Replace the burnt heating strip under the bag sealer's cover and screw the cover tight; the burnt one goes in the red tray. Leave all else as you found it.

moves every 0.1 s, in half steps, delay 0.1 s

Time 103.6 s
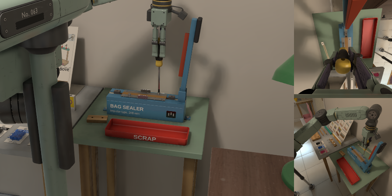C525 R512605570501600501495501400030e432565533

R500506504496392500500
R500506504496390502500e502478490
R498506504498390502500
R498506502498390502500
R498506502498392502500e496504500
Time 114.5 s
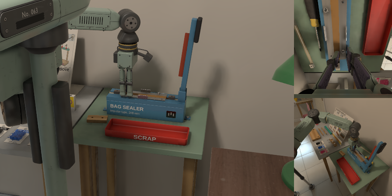C525 R484642566500600500480500402022e401573531

hold
R500500500500500500478
hold
hold
hold
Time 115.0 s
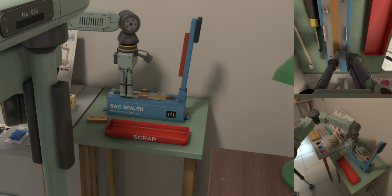C525 R484642566500600500480500402011e401573531

hold
hold
hold
hold
R500496500
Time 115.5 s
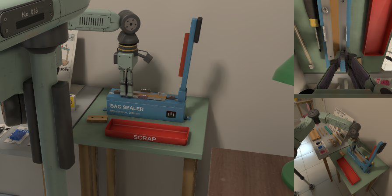C525 R484642566500600500480500402009e401573531

R500488500
R500476500
R496466500
R484468495
R470480487
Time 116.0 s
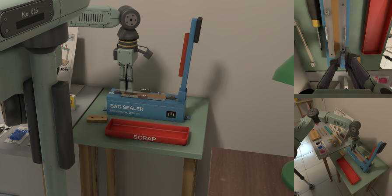C525 R483636566500600500480500402009e400570529

R449506480
R431532474
R419550469
R415558467
R419556469
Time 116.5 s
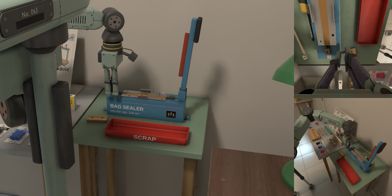C525 R466642559500600500480500402009e382573521

R431546472
R449534478
R466524487
R484510495
hold
